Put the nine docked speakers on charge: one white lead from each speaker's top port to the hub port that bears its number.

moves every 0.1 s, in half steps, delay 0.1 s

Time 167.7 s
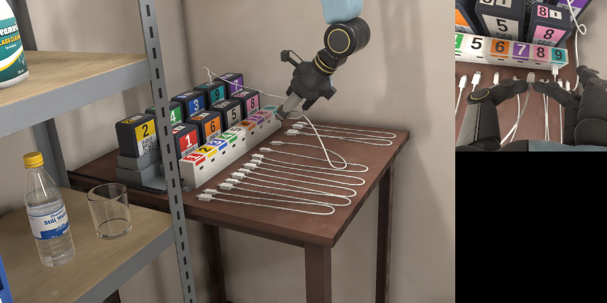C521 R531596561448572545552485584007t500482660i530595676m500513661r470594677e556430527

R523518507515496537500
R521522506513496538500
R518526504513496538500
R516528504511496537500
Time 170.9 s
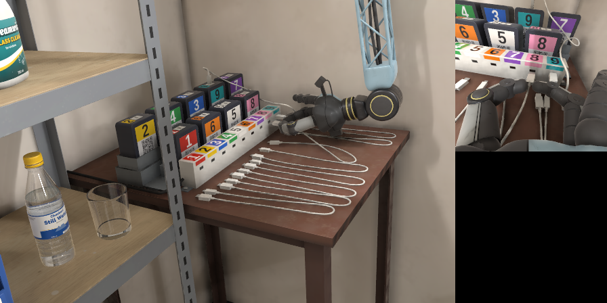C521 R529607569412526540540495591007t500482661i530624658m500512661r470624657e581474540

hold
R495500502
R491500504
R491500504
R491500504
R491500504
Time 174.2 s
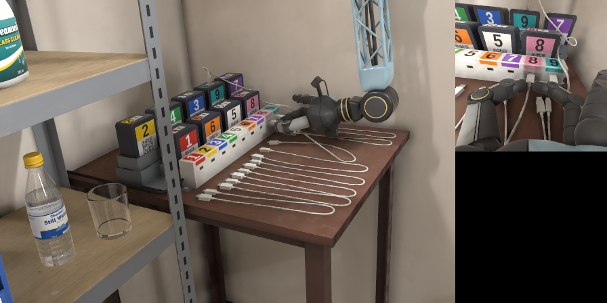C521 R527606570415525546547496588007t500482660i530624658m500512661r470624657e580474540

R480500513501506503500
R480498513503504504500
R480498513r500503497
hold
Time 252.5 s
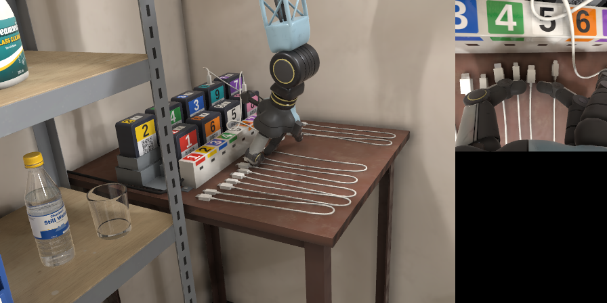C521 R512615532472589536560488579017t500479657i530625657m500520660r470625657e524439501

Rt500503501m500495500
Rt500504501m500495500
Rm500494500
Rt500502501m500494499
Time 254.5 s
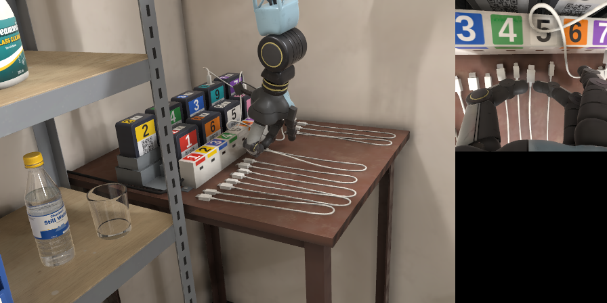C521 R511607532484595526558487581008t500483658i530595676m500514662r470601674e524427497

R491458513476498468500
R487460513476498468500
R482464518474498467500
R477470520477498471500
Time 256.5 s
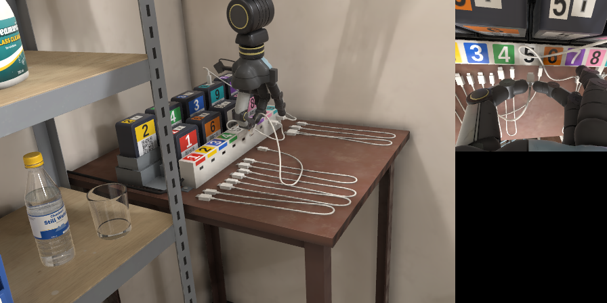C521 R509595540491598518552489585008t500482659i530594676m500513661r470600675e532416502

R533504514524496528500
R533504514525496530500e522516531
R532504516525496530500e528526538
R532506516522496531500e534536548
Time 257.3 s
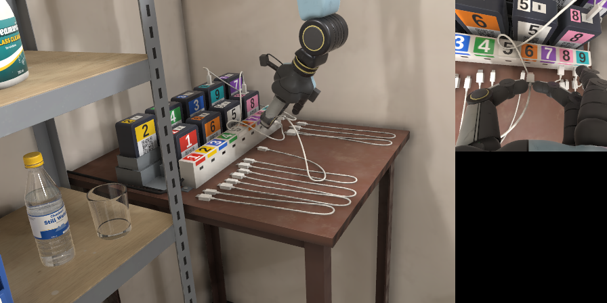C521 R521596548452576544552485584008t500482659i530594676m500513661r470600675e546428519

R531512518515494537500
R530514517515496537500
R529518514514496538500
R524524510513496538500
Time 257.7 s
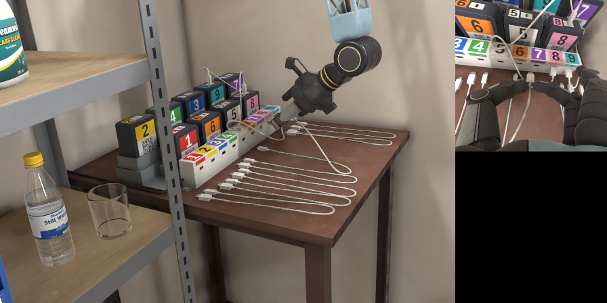C521 R526598551435558549553489584008t500482659i530594676m500513661r470600675e558444531

R522530509512496539500
R521534506512496535500
R521536504508498529500
R513528502506498519500e528572507
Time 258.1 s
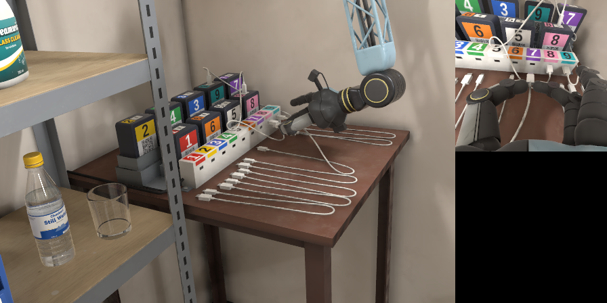C521 R530602552423539551553494585008t500482659i530594676m500513661r470600675e568460536

R506514501e511538501
hold
hold
hold
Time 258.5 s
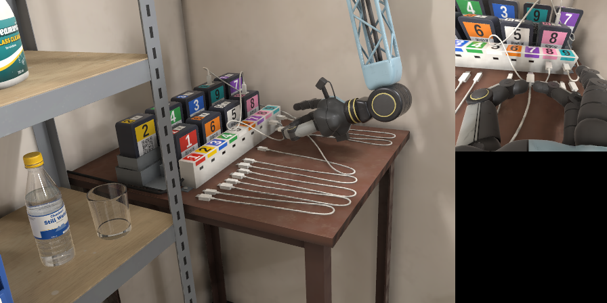C521 R531605553421534551553496585008t500482659i530594676m500513661r470600675e571469537

Rt500518487i500506498m500474483r500508495
Ri500515492r500514491
Ri500515492r500515490
Ri500515491r500514490
Ri500514490r500514489
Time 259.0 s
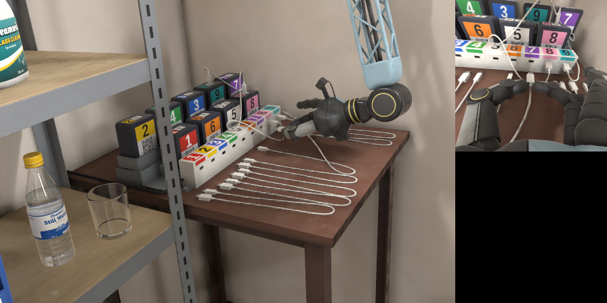C521 R531605553421534551553496585008t500483659i530609668m500513662r470615665e571469537

Ri500513491r500512490
Ri500510492
Ri500507494
hold
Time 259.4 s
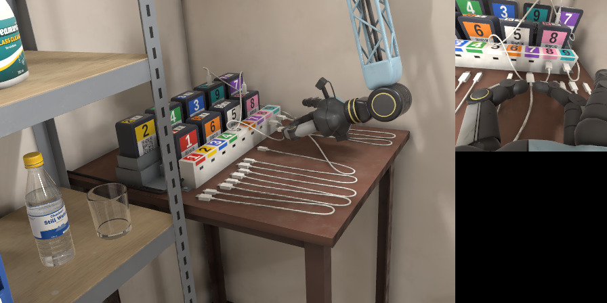C521 R531605553421534551553496585008t500483658i530622659m500514662r470626656e571469537

hold
hold
hold
hold
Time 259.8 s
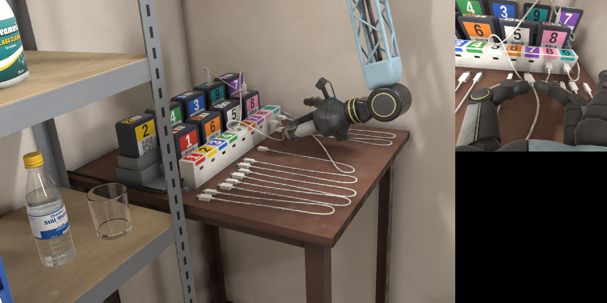C521 R531605553421534551553496585007t500485656i530625656m500515664r470626655e571469537

R486504506504510506500
R472508515509520513500
R464510518511526514500
R468506520510522512500
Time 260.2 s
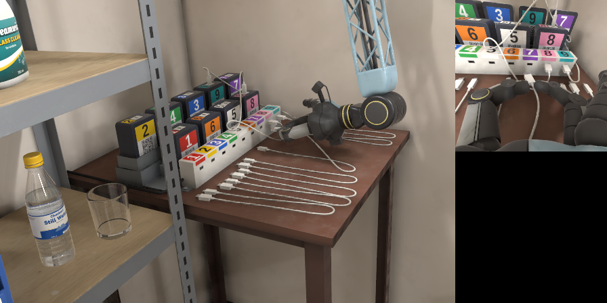C521 R527606555425526561562496579007t500485656i530625656m500515664r470626655e572475537

R472504515507514508500
R480504513
R488502505
hold
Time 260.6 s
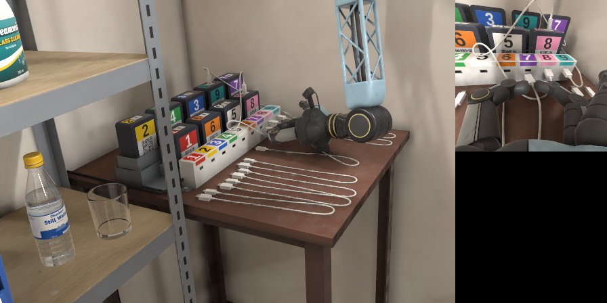C521 R523607558428521566567496574007t500485656i530625656m500515664r470626655e572479536

hold
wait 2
R500496504499508502500
R499494506497514501500
R496496504497512501500
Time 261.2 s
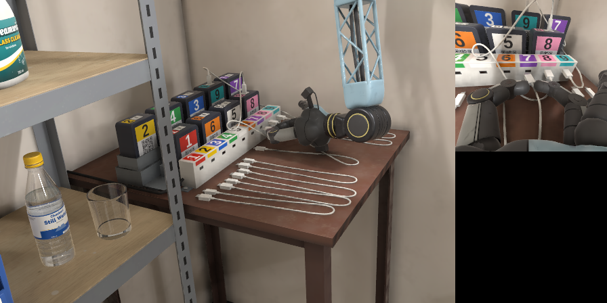C521 R523606559430521568569496572007t500485656i530625656m500515664r470626655e573479536

R494498504
R495500502
R496500503
R496500503500498500500
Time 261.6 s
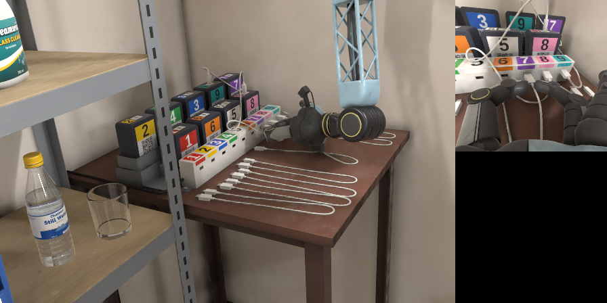C521 R522606559432522570572497570007t500485656i530625656m500515664r470626655e573479536

R494500504500496500500
hold
R496500500500496500500
hold
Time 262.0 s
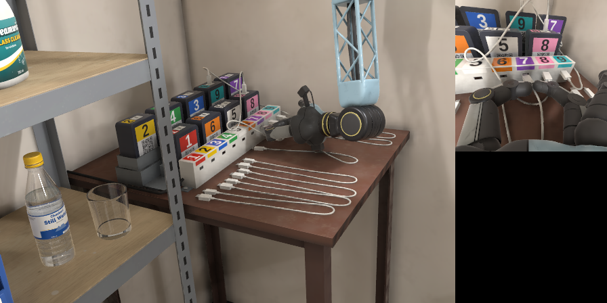C521 R521606560431522569571497571000t500492650i530625656m500509661r470626655e572478536

Ri500501499
hold
hold
R498502499
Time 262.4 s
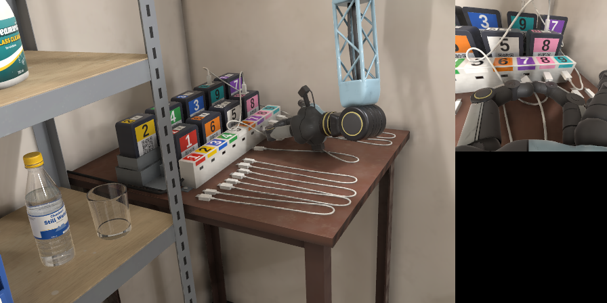C521 R521606560431522569570497572000t500493650i530625656m500510661r470626655e572478536

R499504497m500482488
R504504496m500486491
R507504495
R513504493
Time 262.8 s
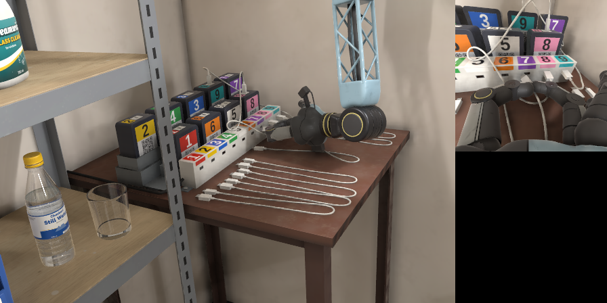C521 R522606559430522568570497572000t500493651i530626655m500510661r470626655e573479536

R513502491
R513496493490498493500
R510490494480496486500
R507488495471494481500e487408507
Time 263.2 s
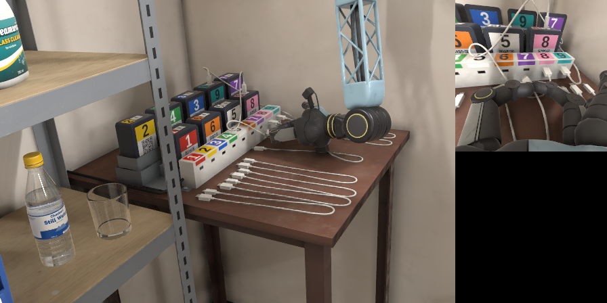C521 R524607558431527567569498572000t500493651i530626655m500510661r470626655e573474537

R508490493469492478500
R507488495469490473500
R508488493470490470500
R508488493473490469500
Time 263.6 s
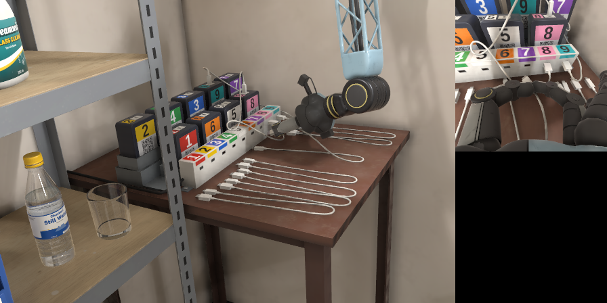C521 R526605556434550556565502576000t500493651i530626655m500510661r470626655e570455537

R506490492477490466500
R504490493479488465500
R504492493483488462500
R504494493487490460500
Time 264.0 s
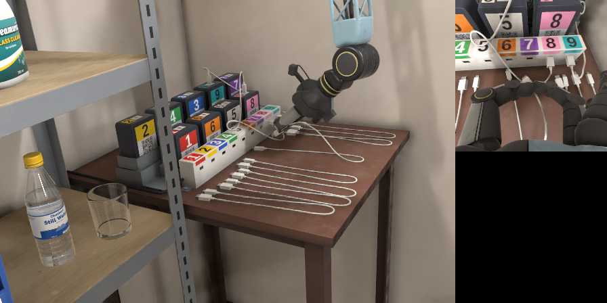C521 R527604554442569544561501579000t500493651i530626655m500510661r470626655e566442534

R503494490491492460500e423440444
R503494490493492461500e419452439
R503496490494494463500e423462439
R503498495496496476500
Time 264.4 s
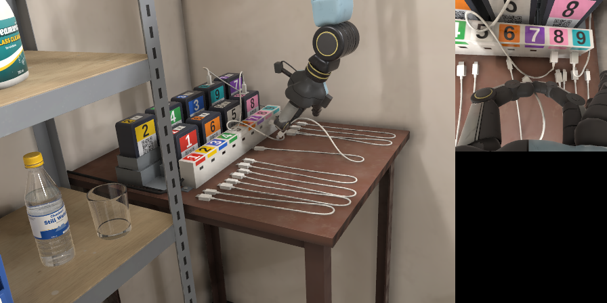C521 R529603552462586534554490584000t500493651i530626655m500510661r470626655e550428522

hold
hold
hold
hold
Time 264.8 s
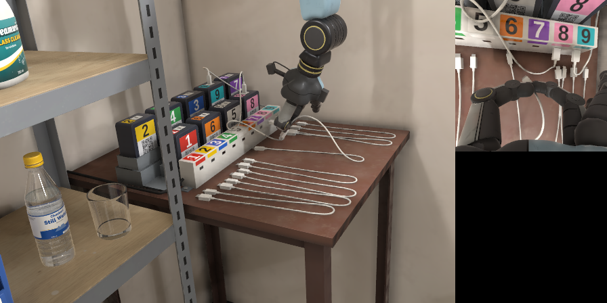C521 R529603552468589533552487584000t500493651i530626655m500510661r470626655e548427520

R504508500506498510500
R510516503514498521500
R517522502517496529500
R514522503519496529500
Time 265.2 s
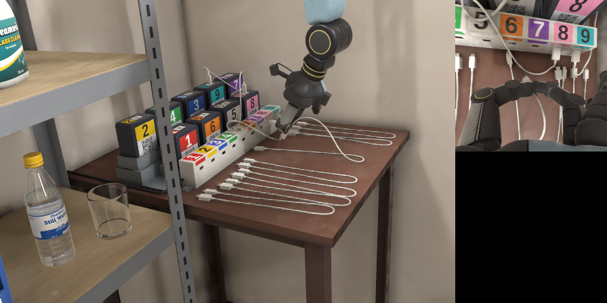C521 R530605552461584537552487584000t500493651i530626655m500510661r470626655e551434524

R514522503519496529500
R515522501519496529500
R518522500512498521500
R521524497507500513500
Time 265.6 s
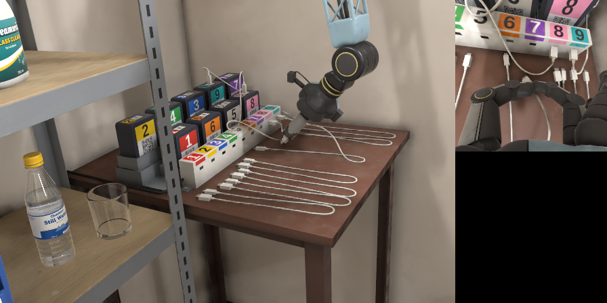C521 R533609553445570545552487584000t500493651i530626655m500510661r470626655e559448531

R514520498
R513516497
hold
hold
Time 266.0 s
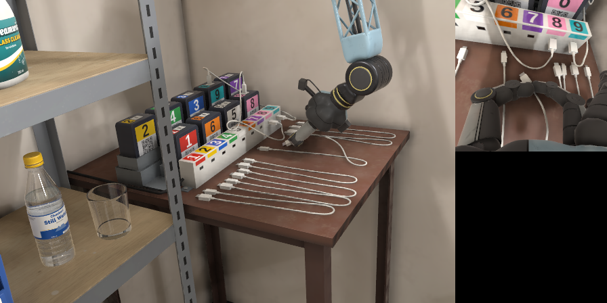C521 R536613552443567547553487584000t500493651i530626655m500510661r470626655e561453533

hold
Rt500492508i500499501m500502499r500498502
Rt500487509m500506499
Rt500481510m500511498
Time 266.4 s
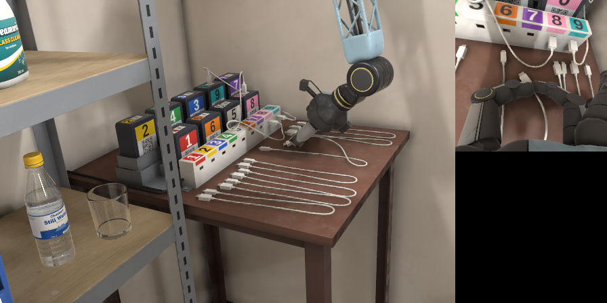C521 R536613552443567547553487584000t500493651i530626655m500510661r470626655e561453533

Rt500484504m500511499
Rt500492500i500500501m500507500
Rt500498499
Rt500501499
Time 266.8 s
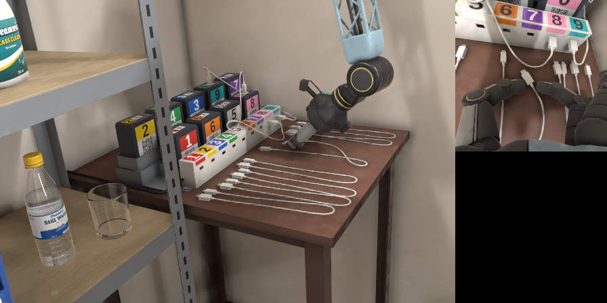C521 R536613552443567547553487584022t500476659i530625656m500521659r470624657e561453533

hold
hold
hold
hold
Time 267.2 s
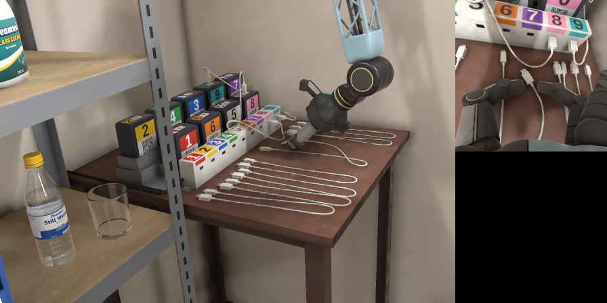C521 R536613552443567547553487584021t500477658i530625657m500521660r470624657e561453533

hold
R501498498
R504490496e498490499
R510480494498498499500e494480495
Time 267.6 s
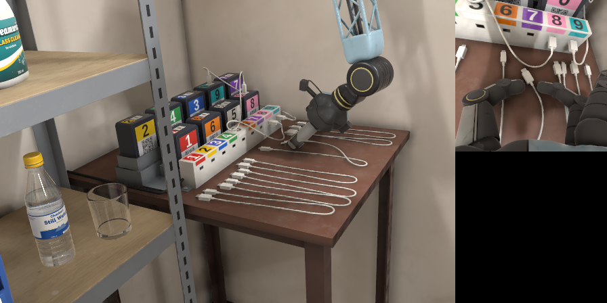C521 R536613552443567547553487584021t500477658i530625657m500521660r470624657e561453533

R514474494494494490500e487456489
R516476495488490479500e485432486
R516474495486490471500e479420479
R521482495485488468500e477426475
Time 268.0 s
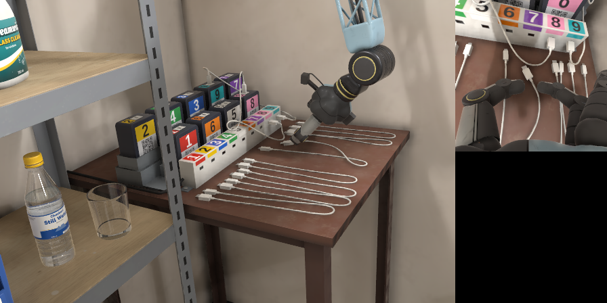C521 R538608551446573542549487586021t500477658i530625657m500521660r470624657e559445531

R520482492483488467500e479430474
R519482494482488469500e485436477
R513488496488492479500e490458484
R507496499
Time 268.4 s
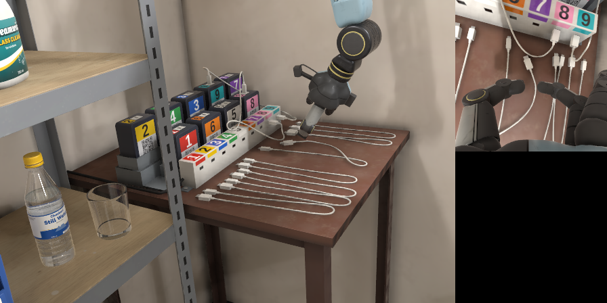C521 R543605549461588528538487592021t500477658i530625657m500521660r470624657e555429526

hold
hold
hold
R486510506500496500500t500499500m500501501
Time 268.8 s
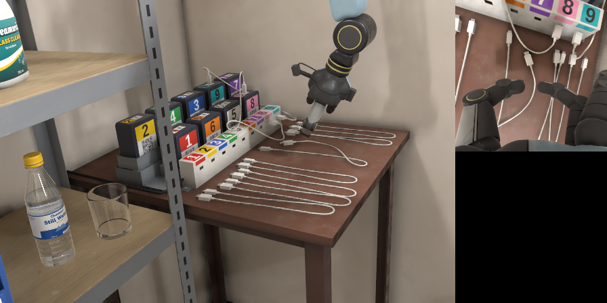C521 R544605549463589527537487592021t500477658i530625657m500521660r470624657e555429526

R473522513500492500500
R462532519500488500500m500501500
R459536520500488500500
R468534515500492500500
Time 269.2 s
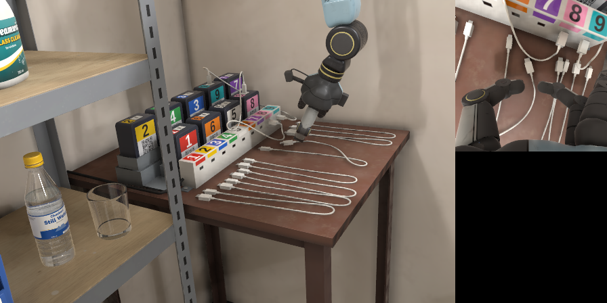C521 R537610553461589524530487594023t500476658i530625657m500522660r470624657e555434527

R480530508
R492524503
R495518502
hold
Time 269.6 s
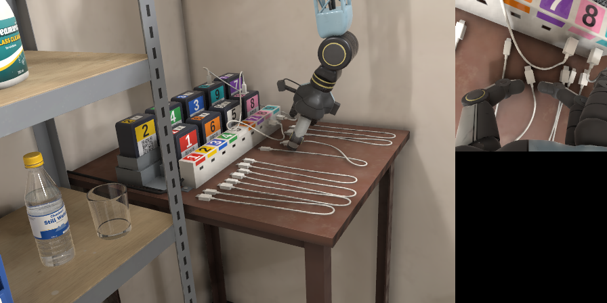C521 R534615554461589524529487595023t500477657i530625657m500522660r470624657e554439528

hold
hold
Rt500498502
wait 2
Rt500502502m500497500
Rt500504501m500495500
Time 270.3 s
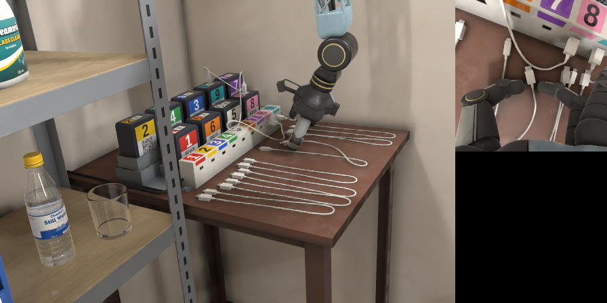C521 R534615554461589524529488595022t500477657i530625657m500522660r470624657e555439528

hold
Rt500503501m500495500
Rt500502501m500495500
Rm500495500
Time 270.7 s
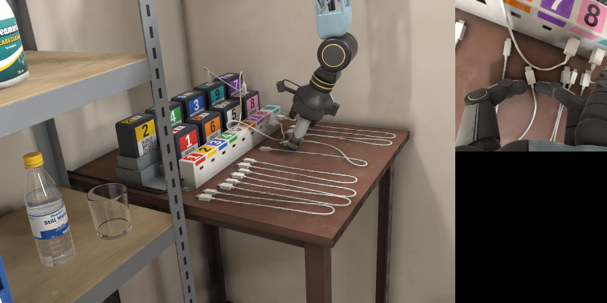C521 R534615554461589524529488595012t500481657i530625657m500516660r470624657e554439528

Rt500502501m500495500
Rt500499501m500499500
Rt500503499i500498501m500493496r500498501
Rt500508497i500495505m500486492r500495504
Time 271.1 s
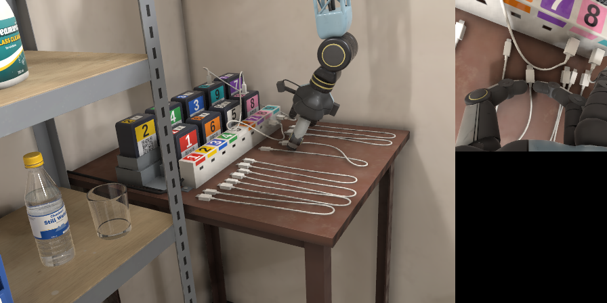C521 R534615554461589524529488595009t500481657i530624657m500513660r470624658e554439528

Rt500512495i500493506m500480488r500493506
Ri500492506r500492506
Rt500512494i500492506r500492506
Ri500492506m500479487r500492506
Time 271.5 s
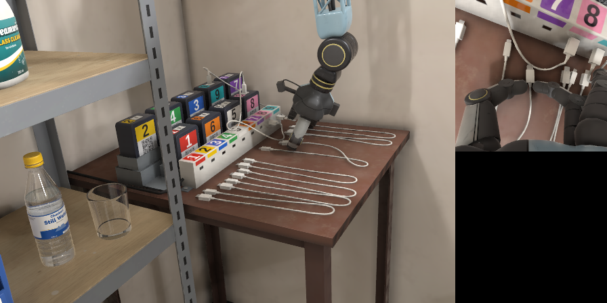C521 R534615554461589524529488595009t500482657i530616664m500513661r470615664e554439528

Ri500492505r500492505
Ri500492505r500492505
Rt500513494i500492505r500492505
Ri500492505r500492505
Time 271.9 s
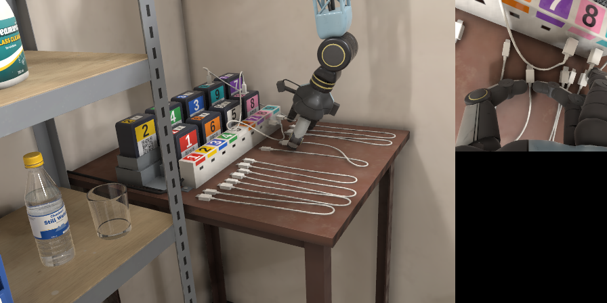C521 R534615554461589525529487595008t500481657i530610668m500513661r470612667e554439527

hold
Rt500513493i500492505r500492505
hold
Ri500492505m500479487r500492505
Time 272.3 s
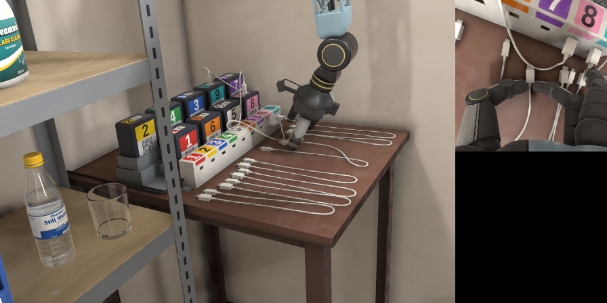C521 R534615554461589525529486595008t500482658i530608669m500513661r470610668e553439527

hold
Ri500492505r500492505
R506504492497510501500
R510500489497524501500e480496486
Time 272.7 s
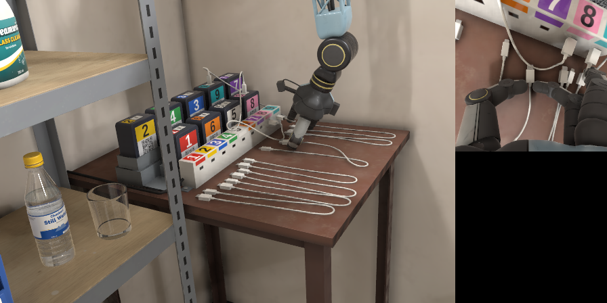C521 R534615554462589526531486594008t500482658i530606671m500513661r470609669e552439526

R513494487497532501500r500492505
R511486487497532501500
R511480492497522501500t500514492m500479487r500492505
R506478496496512498500
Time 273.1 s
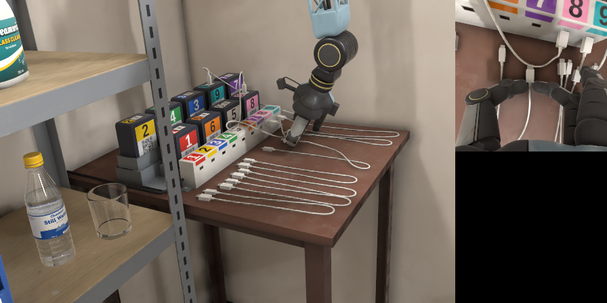C521 R535612553467589532547486587008t500481658i530599675m500513661r470602673e547437522

R499474502498508490500
R491470504497508483500
R481468506496510473500
R475470510494510468500
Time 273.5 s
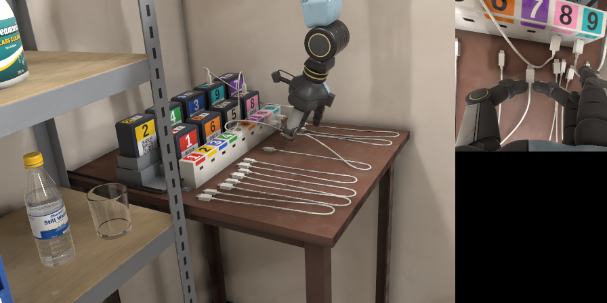C521 R534607554478592531549483586008t500482659i530599675m500513661r470599675e542429516

R470470512490510466500t500513493i500499500m500480488
R469470513487510467500t500514492i500499500m500478487r500500499
R468470515482510469500
R468474515478508473500i500498501
